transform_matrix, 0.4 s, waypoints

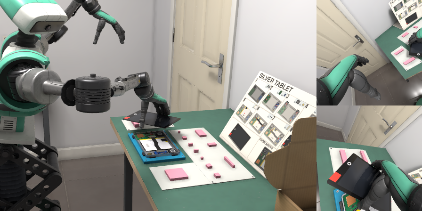R 508 -107 917, 5 3 -100, 75 66 6, 96, tips 15 -19 119, 21 112 120, 4 108 125, -12 111 120, -28 103 103. L 400 208 1166, 0 0 -100, -100 0 0, 96, tips 15 12 123, 21 -106 124, 4 -106 125, -13 -107 122, -28 -104 102. Base. Camera 83 -1512 1494, 29 90 -33, 96 -29 3
right matrix: -0.663 0.747 0.051 0.508 0.748 0.662 0.033 -0.107 -0.009 0.060 -0.998 0.917; gripper: 0.096; thumb: 0.015 -0.019 0.119; index: 0.021 0.112 0.120; middle: 0.004 0.108 0.125; ring: -0.012 0.111 0.120; little: -0.028 0.103 0.103
left matrix: 0.000 -1.000 0.000 0.400 -1.000 0.000 0.000 0.208 0.000 0.000 -1.000 1.166; gripper: 0.096; thumb: 0.015 0.012 0.123; index: 0.021 -0.106 0.124; middle: 0.004 -0.106 0.125; ring: -0.013 -0.107 0.122; little: -0.028 -0.104 0.102
base: 0.000 0.000 0.000

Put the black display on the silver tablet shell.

right matrix: -0.419 0.906 0.059 0.502 0.908 0.419 0.019 -0.149 -0.008 0.062 -0.998 0.917; thumb: 0.013 -0.014 0.120; index: 0.021 0.108 0.122; middle: 0.005 0.100 0.126; ring: -0.013 0.109 0.120; little: -0.028 0.104 0.103
left matrix: 0.000 -1.000 0.000 0.400 -1.000 0.000 -0.001 0.208 0.001 0.000 -1.000 1.166
